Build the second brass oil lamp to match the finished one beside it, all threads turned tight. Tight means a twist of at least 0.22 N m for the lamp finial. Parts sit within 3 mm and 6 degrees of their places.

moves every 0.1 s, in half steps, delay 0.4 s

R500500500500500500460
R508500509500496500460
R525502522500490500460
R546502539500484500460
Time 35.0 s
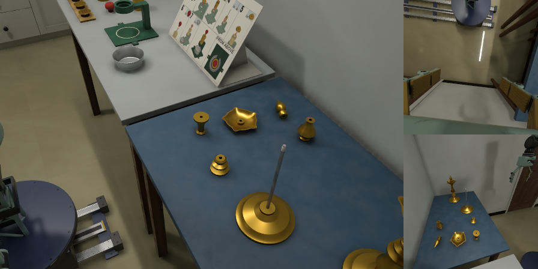C544 R416620288500600500589500545176e381434339

R564502555500476500460
R577502566500472500460
R583502572500470500460
R584504571502468499460
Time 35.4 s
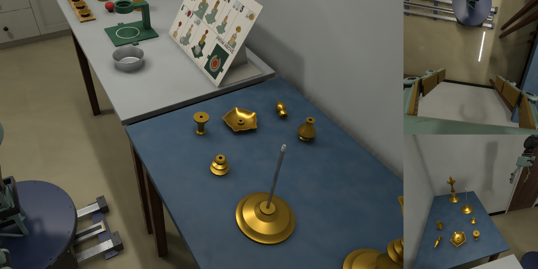C544 R419620291500600500587500549146e382434340

R583504572502468499460
R584504573503468498464
R585504575503470498500
R586502572502470496500
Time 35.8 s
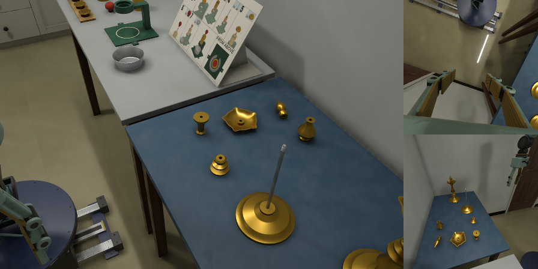C544 R435621305499600499575501566091e392434348

R586502572502468496500
R586502572502468496500
R583504572503468498500
R584504573503468498500
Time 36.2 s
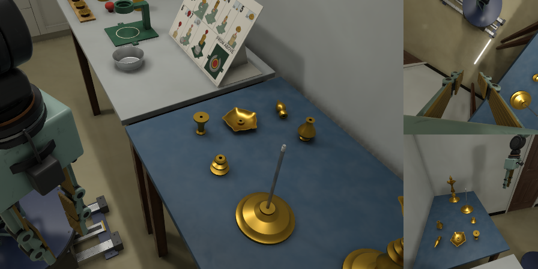C544 R452622320498600499559502581048e403436357

R586504572503468498500
R586502572502470496500
R586502572502470496500
R584502573502468496500
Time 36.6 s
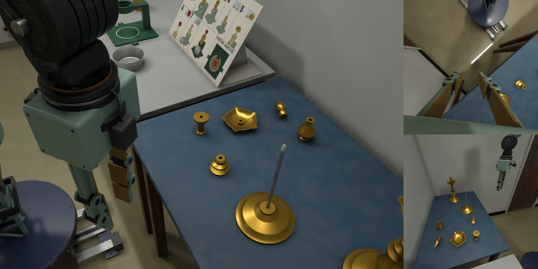C544 R470622335499600499538501592048e414438367

R586504572503468498500
R583504569503470498500
R583504569503470498500
R577504566502472496500
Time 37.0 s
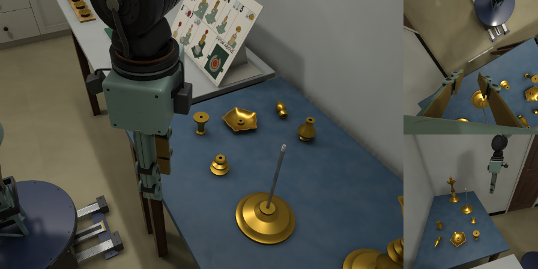C544 R487622350499600499517501599048e423442377

R569502559502474496500
R557502548502478496500
R545502537501484497500
R529500524501490497500
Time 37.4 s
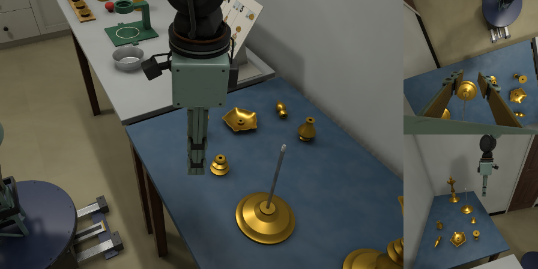C544 R504623365498600500494500600048e433447387

R516500513502494496500
R507502503
R501500502
hold
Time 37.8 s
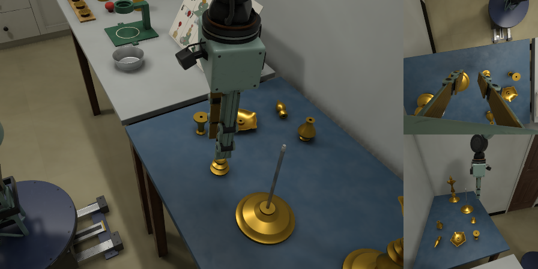C544 R515624375499600499480501598048e439451394

R500502500500500500500
hold
hold
R516506513
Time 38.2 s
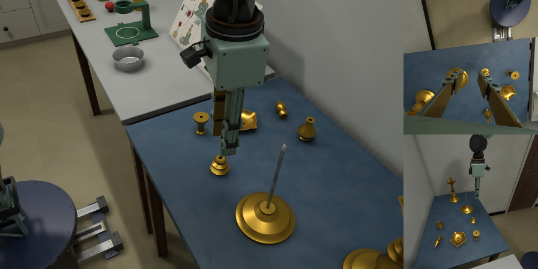C544 R517624376500600500478500598048e440452394

R536512528
R559522547
R571526558
R581530566
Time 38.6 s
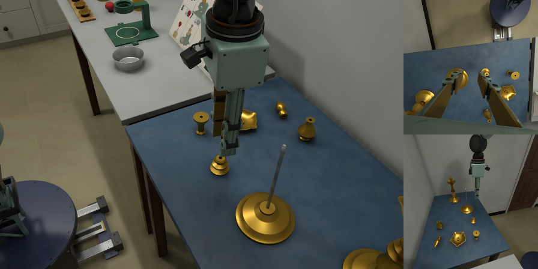C544 R517624376500600500478500598048e440452394

R584532571
R584532571
R586530570
R586532570
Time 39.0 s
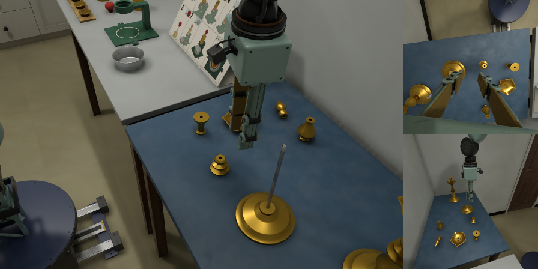C544 R529628386499600500478500598048e447459399

R588532568
R587532571
R587532571
R586532570
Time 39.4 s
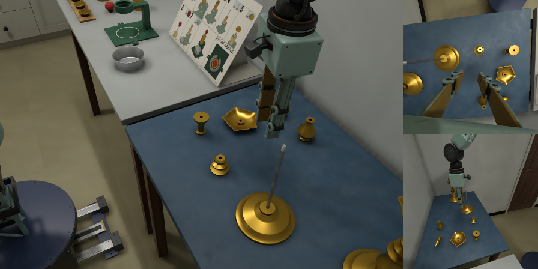C544 R547635400498600499478500598048e458472408

R584532566
R578530561
R569526555
R556522544
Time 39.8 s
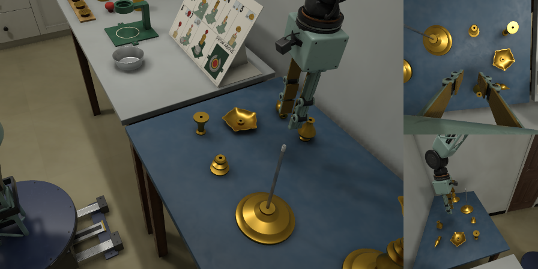C544 R565641415498600499478500598048e468488417

R544516533
R526510521
R514504510
hold
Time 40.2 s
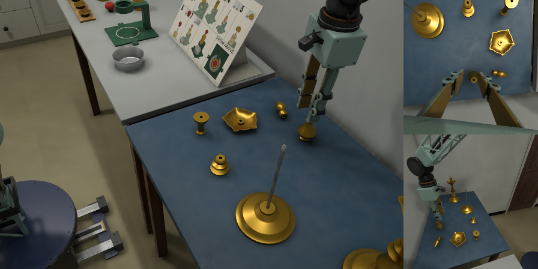C544 R580647428498600499478500598048e476507425

hold
hold
hold
hold
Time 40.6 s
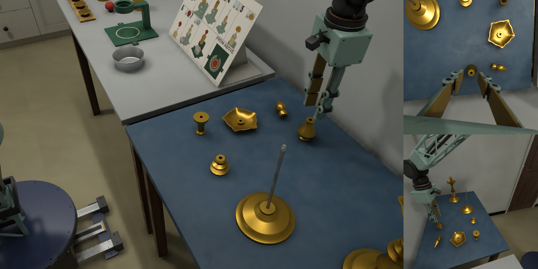C544 R585649431499600500478500598048e478515428

R500518500
R499536503
R498552504
R498550501
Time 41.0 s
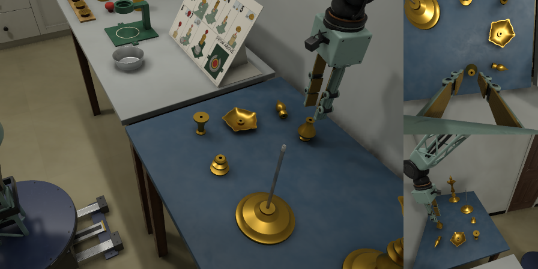C544 R585649431500600500478500598048e478514428

R500540500
R500530500
R500512500
hold
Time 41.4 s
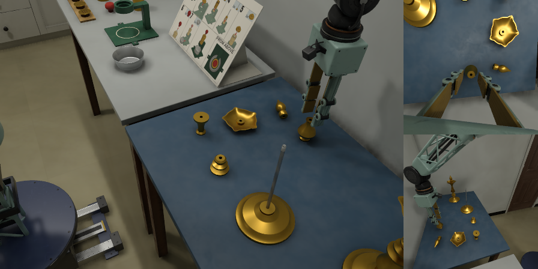C544 R584656432499600500478500598048e479518428

hold
hold
R500500500500500500460
R500500500500500500460
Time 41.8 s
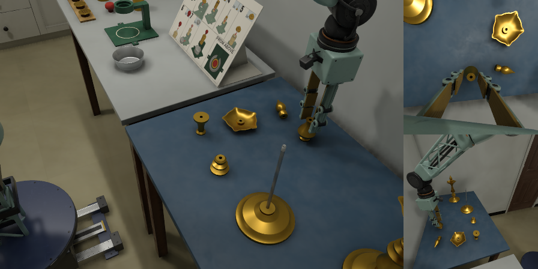C544 R585661432500600500478500598048e480522428

R500500500500500500460
R500500500500500500460
hold
hold
hold
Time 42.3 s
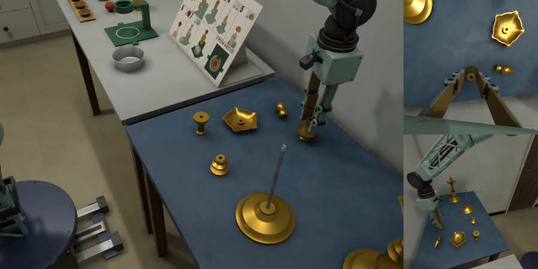C544 R584661432500600500478500598034e480522428

hold
R499480498
R497456495
R488426479
R480414463
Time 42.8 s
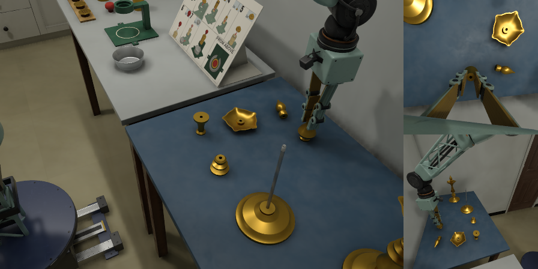C544 R584661432500600500478500598023e480522428

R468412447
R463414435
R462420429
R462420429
